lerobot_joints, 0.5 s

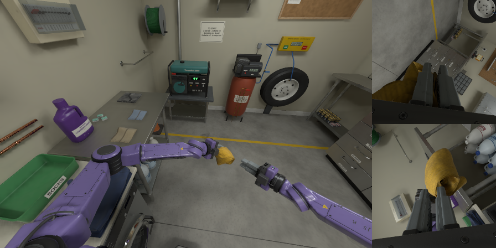R joints 84 81 67 120 49 -16 139, 513 -188 153, 63 75 -21, -38 6 -93, 12. L joints 73 25 89 91 -133 -34 -24, 609 -82 121, 58 -63 -51, 52 -20 83, 11. Torso joints 826. Base. Head 11 40. Camera 136 17 673, 75 15 -65, 20 -98 0
{"right_j1.pos": 83.5, "right_j2.pos": 81.0, "right_j3.pos": 67.1, "right_j4.pos": 120.2, "right_j5.pos": 48.5, "right_j6.pos": -16.1, "right_j7.pos": 139.5, "right_grip.pos": 13, "left_j1.pos": 73.4, "left_j2.pos": 25.4, "left_j3.pos": 88.6, "left_j4.pos": 91.3, "left_j5.pos": -132.9, "left_j6.pos": -33.9, "left_j7.pos": -24.0, "left_grip.pos": 12, "t1.pos": 825.9, "forward.pos": 0.0, "left.pos": 0.0, "turn_left.pos": 0.0, "pan.pos": 11.5, "tilt.pos": 40.1}

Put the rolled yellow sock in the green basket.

{"right_j1.pos": 83.5, "right_j2.pos": 80.9, "right_j3.pos": 67.2, "right_j4.pos": 120.1, "right_j5.pos": 48.6, "right_j6.pos": -16.1, "right_j7.pos": 139.4, "right_grip.pos": 13, "left_j1.pos": 73.5, "left_j2.pos": 25.3, "left_j3.pos": 88.5, "left_j4.pos": 91.2, "left_j5.pos": -132.7, "left_j6.pos": -33.8, "left_j7.pos": -24.2, "left_grip.pos": 7, "t1.pos": 826.0, "forward.pos": 17.3, "left.pos": 0.0, "turn_left.pos": 0.0, "pan.pos": 11.5, "tilt.pos": 40.1}
